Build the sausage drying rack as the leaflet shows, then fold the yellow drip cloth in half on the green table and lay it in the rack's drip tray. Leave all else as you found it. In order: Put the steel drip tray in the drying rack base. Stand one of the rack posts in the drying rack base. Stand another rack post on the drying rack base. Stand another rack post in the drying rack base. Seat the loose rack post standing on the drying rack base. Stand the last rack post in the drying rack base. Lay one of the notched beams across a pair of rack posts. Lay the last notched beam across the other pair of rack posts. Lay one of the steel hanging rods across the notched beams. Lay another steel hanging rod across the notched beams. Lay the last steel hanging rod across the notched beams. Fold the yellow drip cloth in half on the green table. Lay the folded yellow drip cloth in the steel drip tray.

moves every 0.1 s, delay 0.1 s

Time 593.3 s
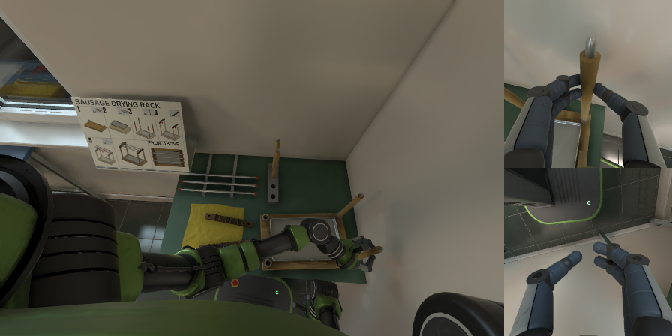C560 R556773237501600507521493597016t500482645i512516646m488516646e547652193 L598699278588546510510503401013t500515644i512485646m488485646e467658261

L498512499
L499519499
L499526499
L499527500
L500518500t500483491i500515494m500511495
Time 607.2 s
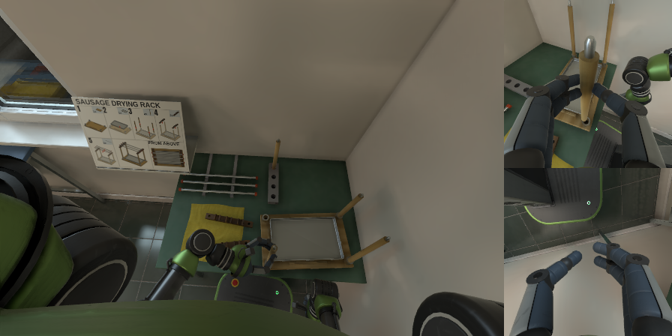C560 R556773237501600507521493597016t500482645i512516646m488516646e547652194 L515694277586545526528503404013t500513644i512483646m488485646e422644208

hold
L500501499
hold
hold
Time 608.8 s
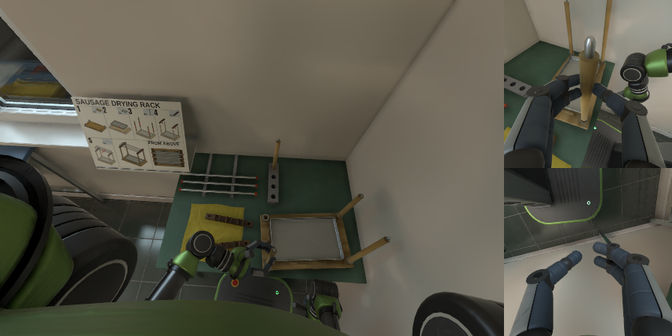C560 R556773237501600507521493597016t500482645i512516646m488516646e547652193 L514696276586545525527502404013t500513644i512483646m488485646e422644208

L499506501
L499506501
L499507500
L500507500t500479490i500523489
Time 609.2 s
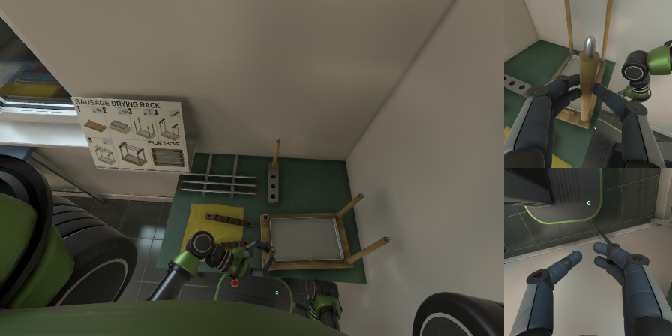C560 R556773237501600507521493597016t500482645i512516646m488516646e547652193 L514698276586545525527502404013t500513644i512483646m488485646e423644208

hold
L500504500
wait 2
L501506499
L502509499
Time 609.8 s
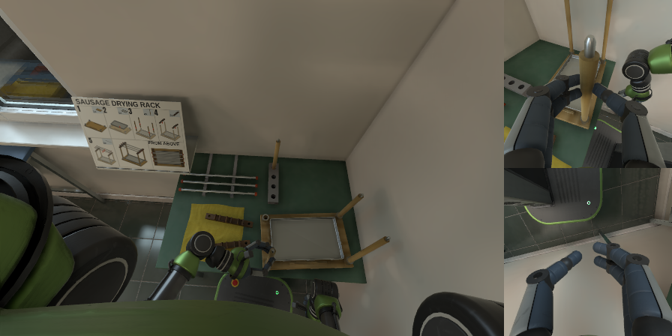C560 R556773237501600507521493597016t500482645i512516646m488516646e547652194 L514699277586544525527502404013t500514644i512484646m488485646e423645208

hold
hold
hold
L500503500
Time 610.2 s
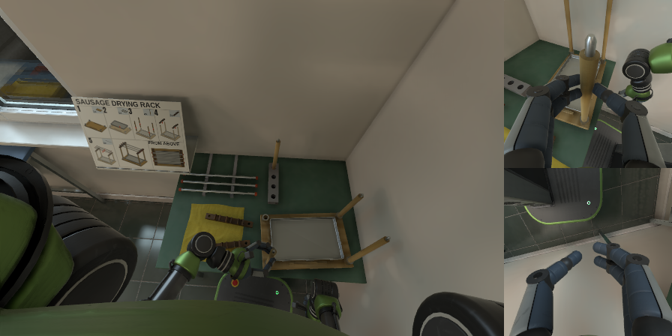C560 R556773237501600507521493597016t500482645i512516646m488516646e547652194 L514700276586544525527502404013t500514644i512484646m488485646e423645209

L500500500t500483493i500517493m500516494
Lt500494498i500506498m500506498
Lt500501500i500499500m500499500
L500500501t500502500i500498500m500498500
Lt500503500i500497500m500497500
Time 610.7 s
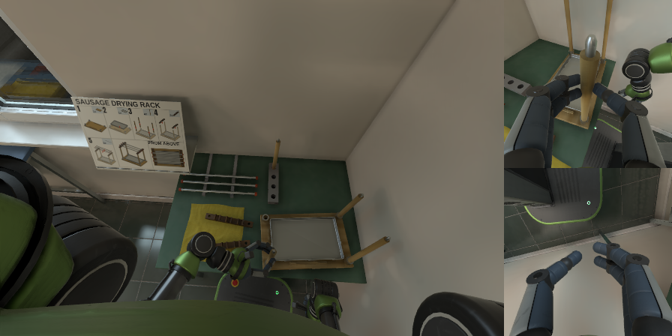C560 R556773237501600507521493597016t500482645i512516646m488516646e547652193 L514699276586545525527502404015t500515645i512483646m488484646e422645209

Lt500504500i500496500m500496500
Lt500512500i500490500m500489500
Li500492500
hold
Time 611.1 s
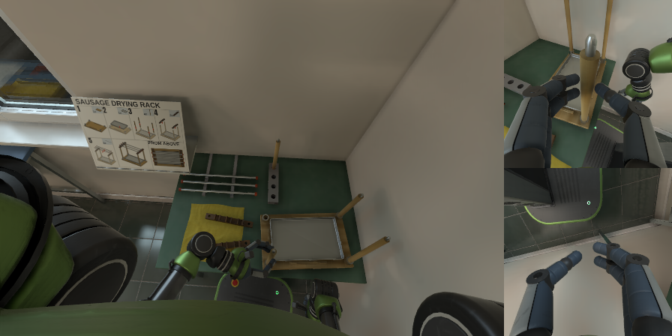C560 R556773237501600507521493597016t500482645i512516646m488516646e547652193 L514699276586545525527502404025t500521645i512478647m488479646e422645209

hold
L501500500500500501500t500504500i500496500m500496500
L501500501498499504500t500509500i500491500m500492500
L502500502496498509500i500492500
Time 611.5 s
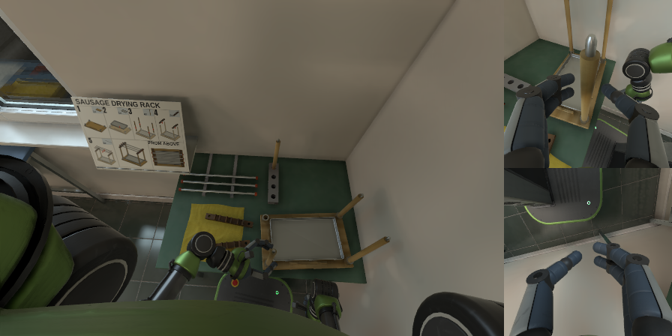C560 R556773237501600507521493597016t500482645i512516646m488516646e547652193 L514699276586545525527502404040t500529645i512472647m488472646e422645209

L503499503494497515500
L504499504493496519500
L505499505492496521500
L505499505491496522500
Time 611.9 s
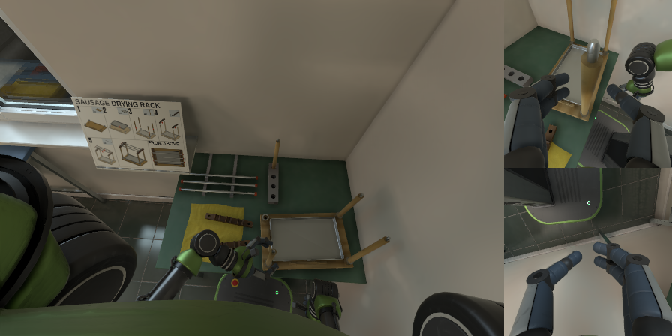C560 R556773237501600507521493597016t500482645i512516646m488516646e547652193 L515700277578558524529501404055t500537645i512465647m488465646e418645213

L505500505491495522500
L506500505491495522500
L505500505491495522500
L506500505491495522500
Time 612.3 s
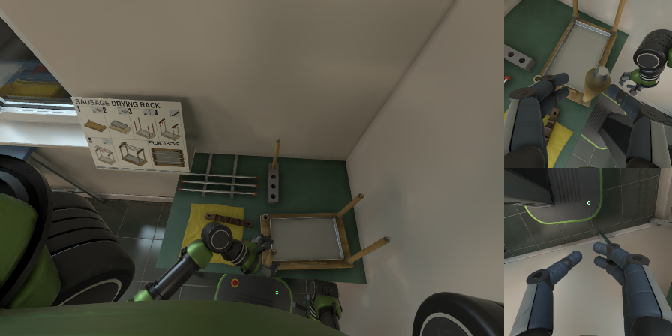C560 R556773237501600507521493597016t500482645i512516646m488516646e547652193 L516700278560577521534499406056t500537645i512464647m488465646e416649222

L505500505490496523500
L505501505490496523500
L505501505490496523500
L505502505491495521500
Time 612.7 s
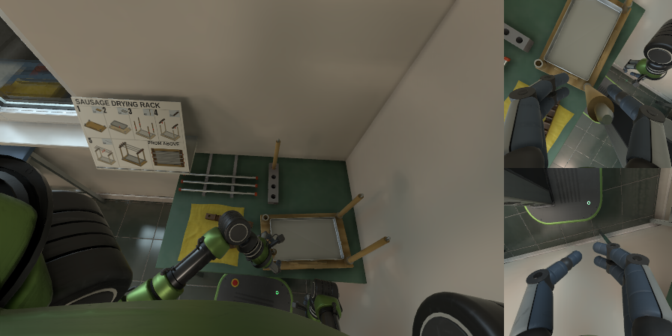C560 R556773237501600507521493597016t500482645i512516646m488516646e547652193 L517701280538591515539499408056t500537645i512464647m488465646e422655234

L504505505494496517500
L502510504496497512500
L500514504
L498516503
